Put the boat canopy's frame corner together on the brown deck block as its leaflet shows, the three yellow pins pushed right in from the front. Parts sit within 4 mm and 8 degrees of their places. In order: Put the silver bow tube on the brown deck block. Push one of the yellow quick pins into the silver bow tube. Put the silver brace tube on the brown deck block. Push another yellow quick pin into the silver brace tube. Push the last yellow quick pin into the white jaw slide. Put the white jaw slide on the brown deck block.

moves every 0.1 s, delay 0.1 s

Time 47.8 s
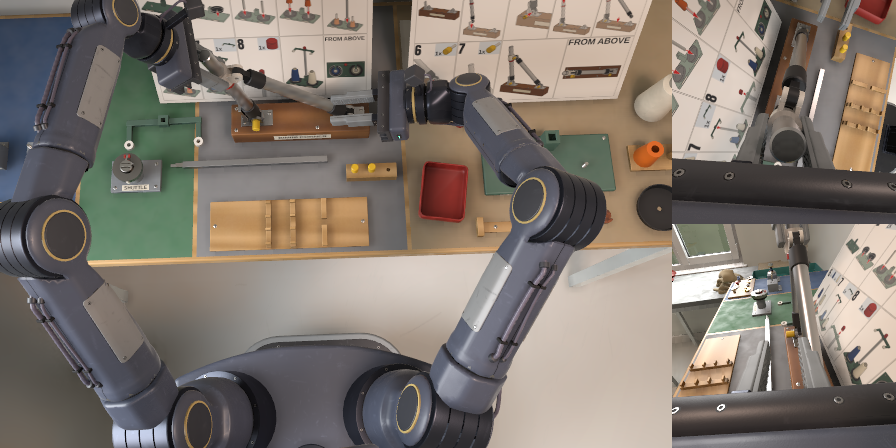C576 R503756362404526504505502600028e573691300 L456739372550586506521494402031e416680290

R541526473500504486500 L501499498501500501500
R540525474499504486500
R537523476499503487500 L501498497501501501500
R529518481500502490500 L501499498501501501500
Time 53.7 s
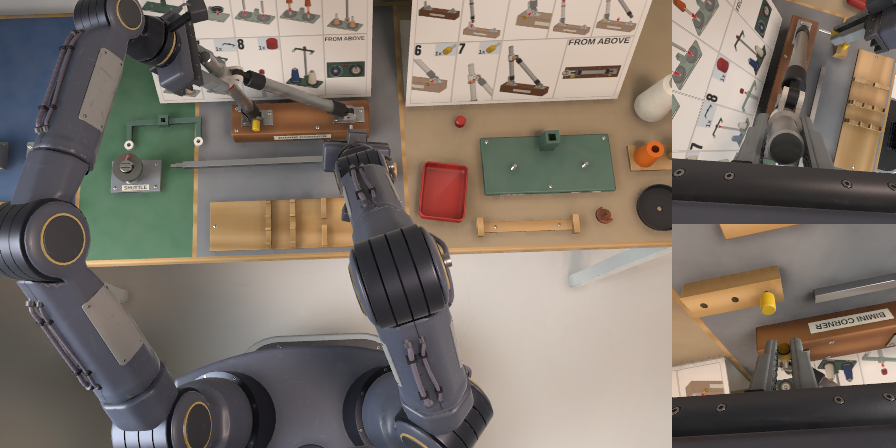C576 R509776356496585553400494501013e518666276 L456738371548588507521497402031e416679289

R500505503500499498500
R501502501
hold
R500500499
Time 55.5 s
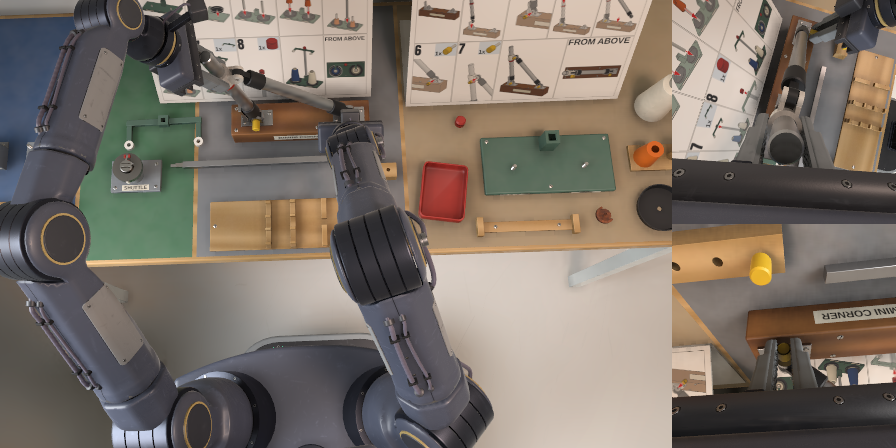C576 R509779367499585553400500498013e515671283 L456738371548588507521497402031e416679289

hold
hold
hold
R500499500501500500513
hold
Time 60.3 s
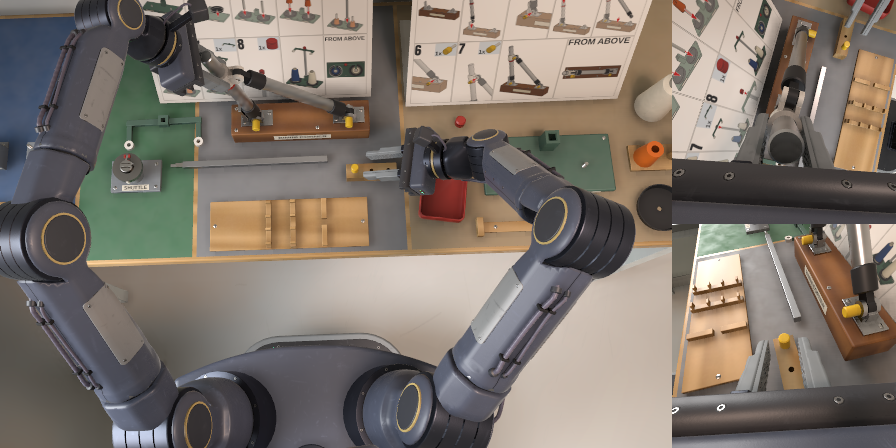C576 R516778346417555512515500599029e575683292 L456738371548588507521497402031e416679289

R489510501
R494506500
hold
hold
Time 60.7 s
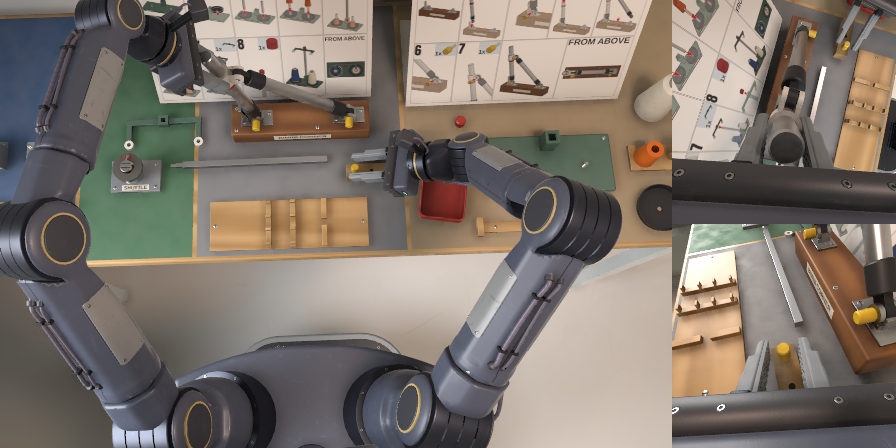C576 R510782347417555512515500599029e574687296 L456738371548588507521497402031e416679289

R500500499500500500472
hold
hold
hold
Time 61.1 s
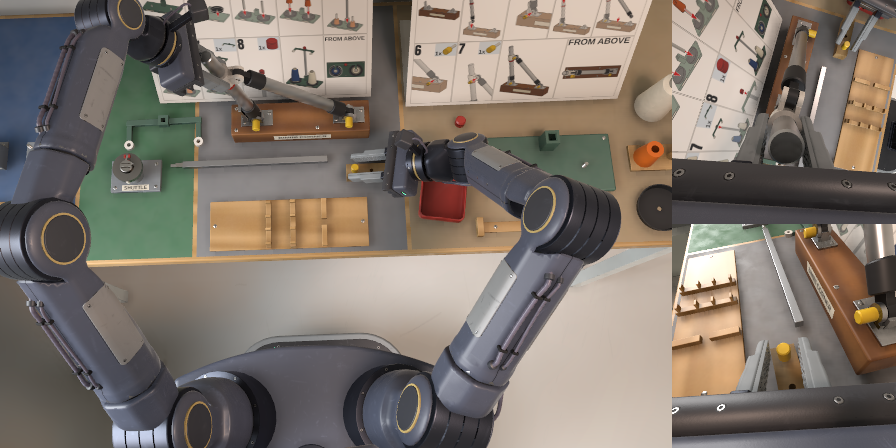C576 R510783347417555512515500599025e574687296 L456738371548588507521497402031e416679289

hold
hold
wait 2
R500494499
R500488499
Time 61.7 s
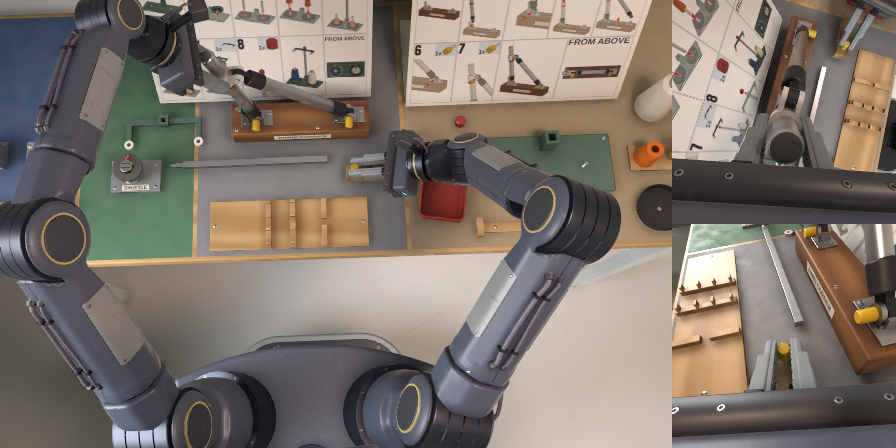C576 R510783347417555512515500599013e574687296 L456738371548588507521497402031e416679289

R500479499
R499471499501499500500
R493465500507497500500
R485465501515495498500
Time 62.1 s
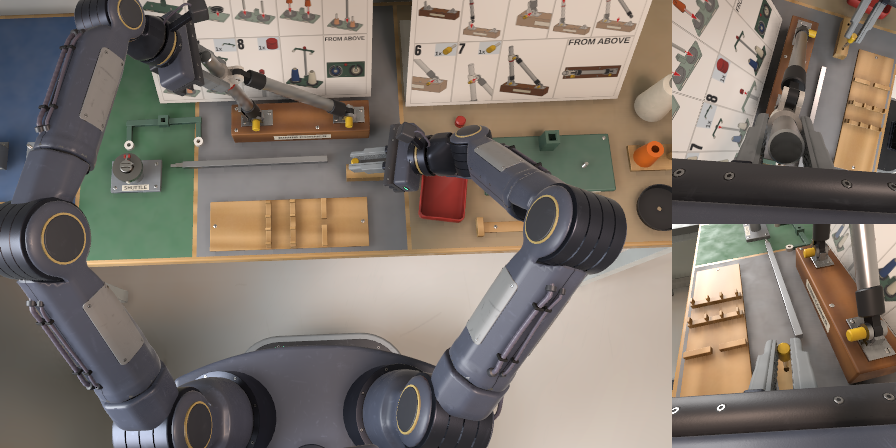C576 R510773347417555512514499599013e573682292 L456738371548588507521497402031e416679289

R475467502524493497500
R469472503530490495500
R466475504533489494500
R465475504534489493500
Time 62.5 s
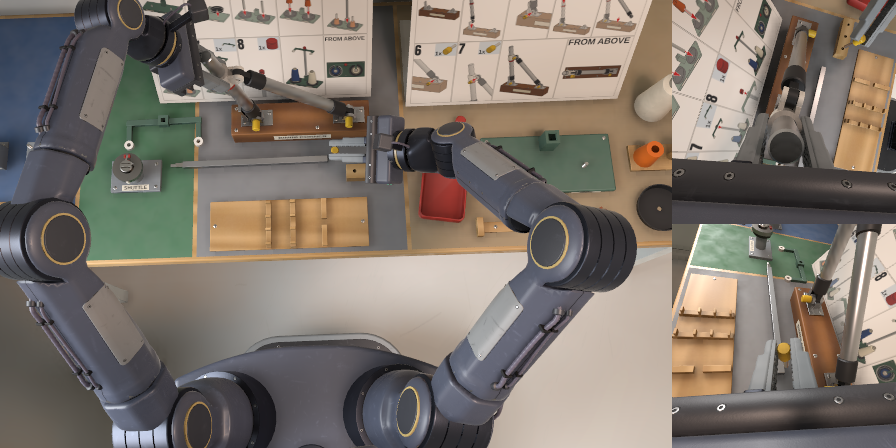C576 R499761348418553522501463593013e572675285 L456738371548588507521497402031e416679289

R465475504535490492500
R465475504535490490500
R465475504535490488500
R464475503534490487500
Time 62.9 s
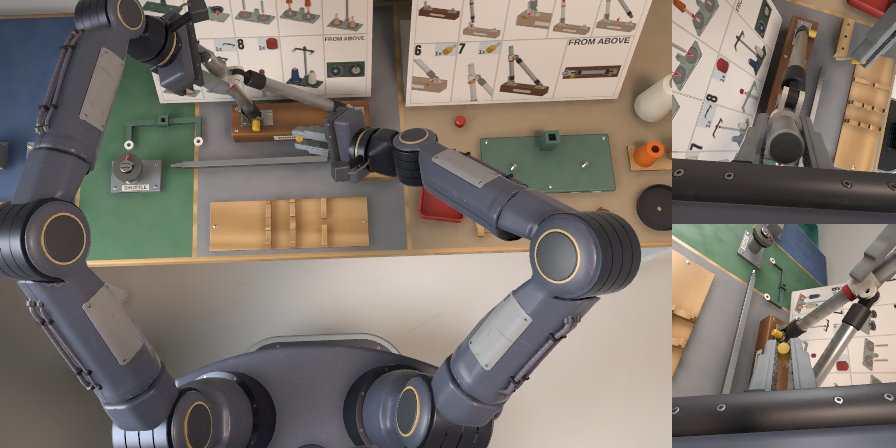C576 R484751350421549535481425563013e572673283 L456738371548588507521497402031e416679289

R465476504534490487500
R465477504533491486500
R470479507529493487500
R474481508524494489500
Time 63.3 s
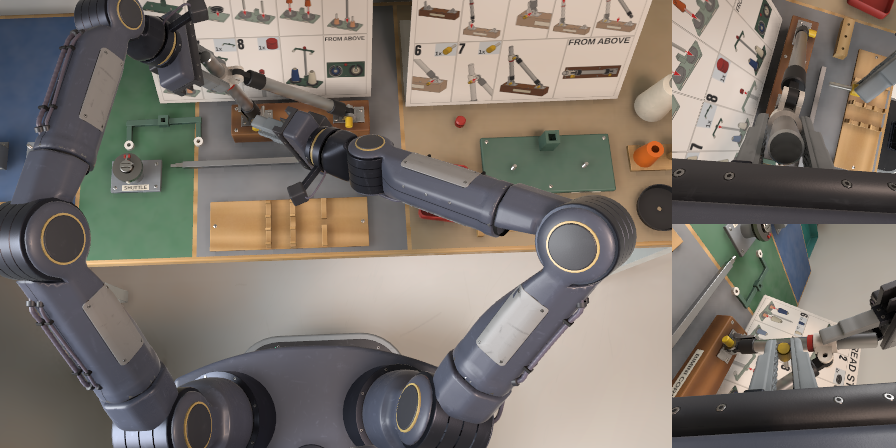C576 R469741352424545547459411519013e576680289 L456738371548588507521497402031e416679289

R480486508516496493500
R487492507509498496500
R495497505
R498499502
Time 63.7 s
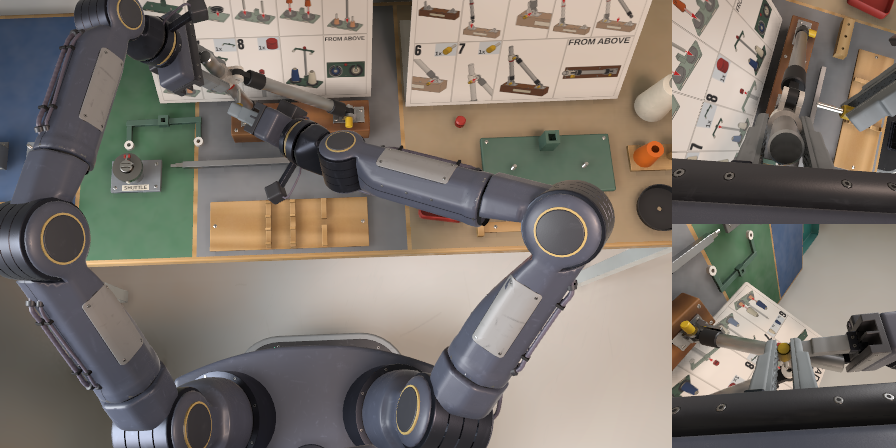C576 R462737356426542553450413499013e573684295 L456738371548588507521497402031e416679289

hold
hold
hold
R501499501
R501499502
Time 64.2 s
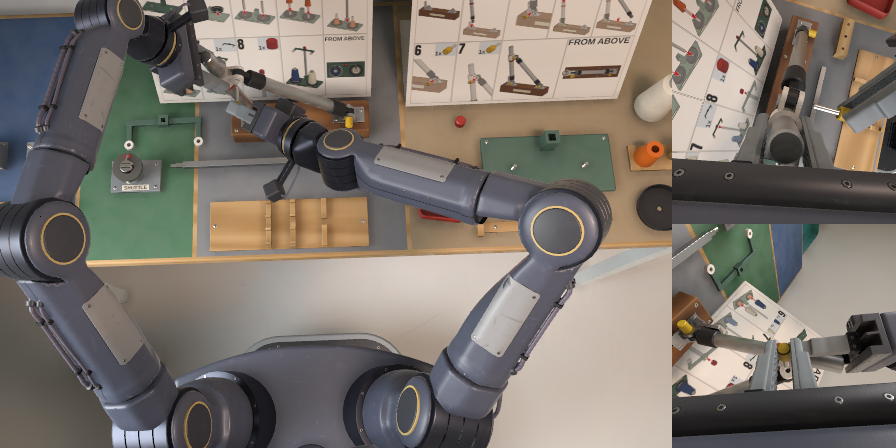C576 R462737357426542552450413499013e572684295 L456738371548588507521497402031e416679289

R500499505
R500500506
R500500508
R500499509
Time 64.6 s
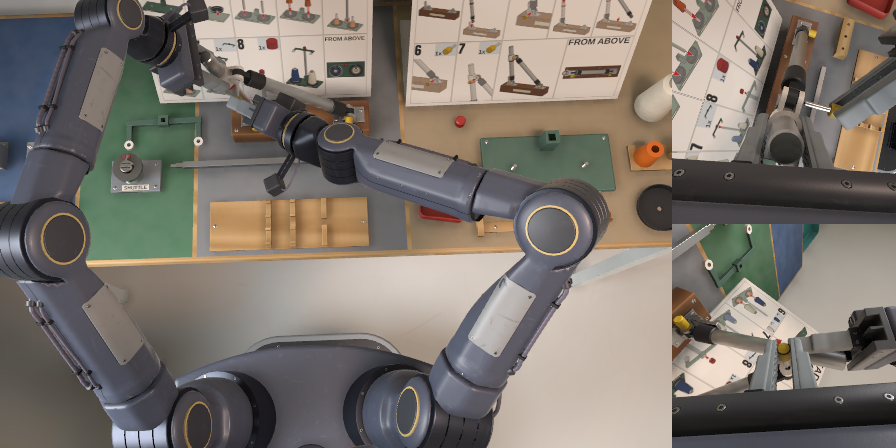C576 R462737359426542552450413499013e570683295 L456738371548588507521497402031e416679289

R500499510
R501500513
R500500512
R500499510
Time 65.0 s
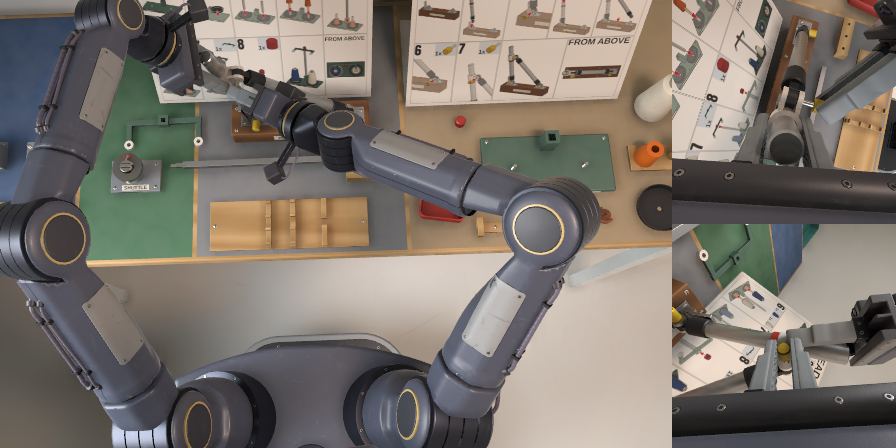C576 R462737364426542552450413499013e567681295 L456739371548588507521497402031e416679289

R500499506
R500499502
hold
hold
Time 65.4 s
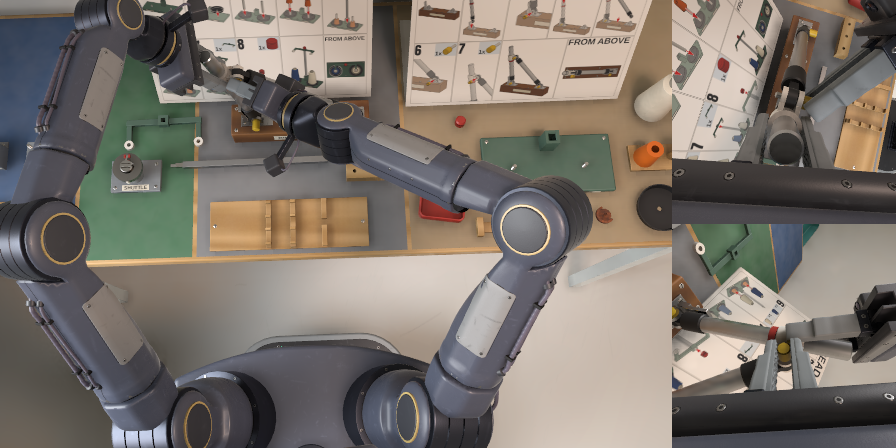C576 R462737366426542552450413499013e563679294 L456738371548588508521497402031e416679289

hold
R500500500501500500512
hold
R501499499
R501499499
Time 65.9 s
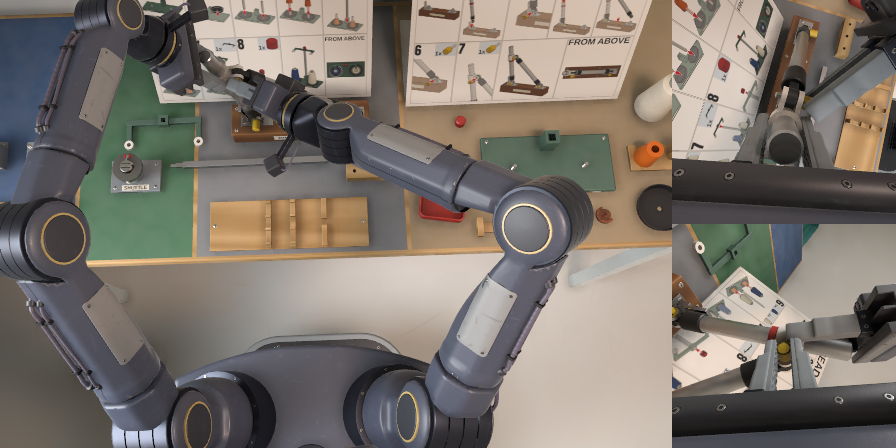C576 R462737367426542552450413498013e564680295 L456738371548588508521497402031e416679289

hold
hold
hold
hold
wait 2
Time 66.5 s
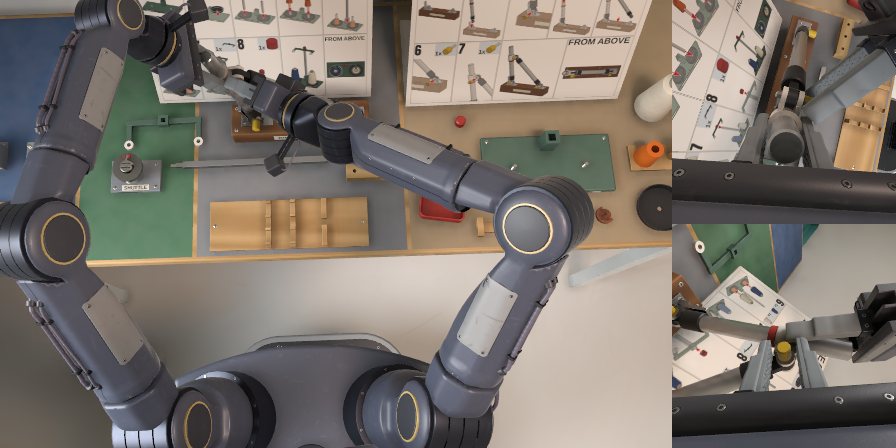C576 R462737367426542553450413498025e564680295 L456738371548588507521497402031e416679289

hold
R502499496 L500499499
R505497492 L499499499
R512494485 L499499499500500499500
R520490478
R529486471
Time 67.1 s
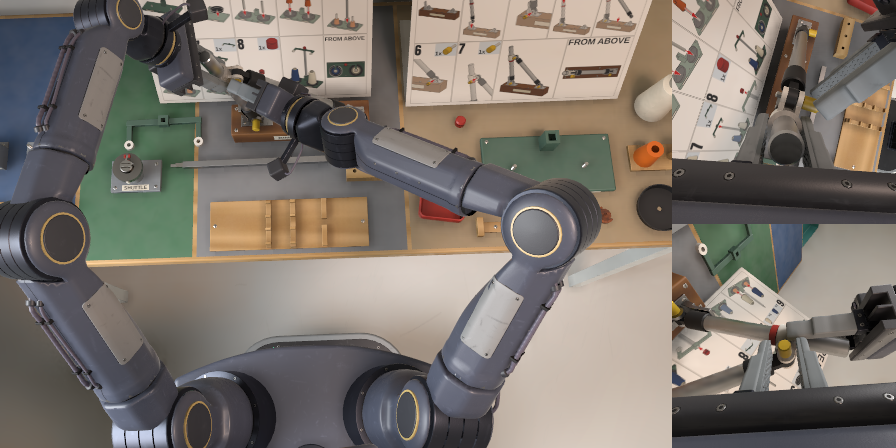C576 R464736364426542553450413498025e567679293 L456739371548587507521497402031e416679289

R535483466 L500498499500500500517
R537482465
R533483469e504471447 L500499499
R524487477e497477457
